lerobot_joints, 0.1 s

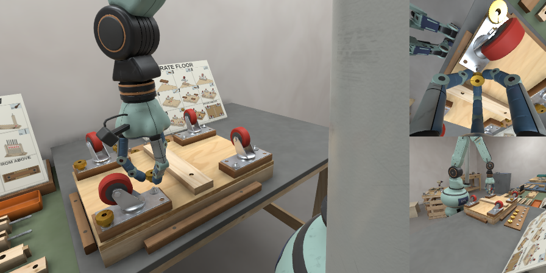R joints -26 14 132 -7 28 28, 301 153 117, 0 0 -100, 100 8 0, 23, tips 0 -19 146, 16 9 146, -18 10 146. Torso joints 277. Base. Camera -81 286 352, 76 -53 -39, -59 -81 -5
{"j1.pos": -25.8, "j2.pos": 14.0, "j3.pos": 131.9, "j4.pos": -7.4, "j5.pos": 27.5, "j6.pos": 27.8, "grip.pos": 16, "thumb_x.pos": 0.0, "thumb_y.pos": -19.1, "thumb_z.pos": 146.2, "index_x.pos": 15.6, "index_y.pos": 9.5, "index_z.pos": 146.1, "middle_x.pos": -18.4, "middle_y.pos": 10.1, "middle_z.pos": 146.4, "t1.pos": 277.0, "forward.pos": 0.0, "left.pos": 0.0, "turn_left.pos": 0.0}

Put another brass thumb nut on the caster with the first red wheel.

{"j1.pos": -26.0, "j2.pos": 14.8, "j3.pos": 132.0, "j4.pos": -7.7, "j5.pos": 26.7, "j6.pos": 28.3, "grip.pos": 6, "thumb_x.pos": 0.0, "thumb_y.pos": -11.3, "thumb_z.pos": 143.3, "index_x.pos": 5.8, "index_y.pos": 5.0, "index_z.pos": 142.0, "middle_x.pos": -7.1, "middle_y.pos": 2.4, "middle_z.pos": 141.3, "t1.pos": 277.0, "forward.pos": -0.1, "left.pos": -0.1, "turn_left.pos": 0.0}
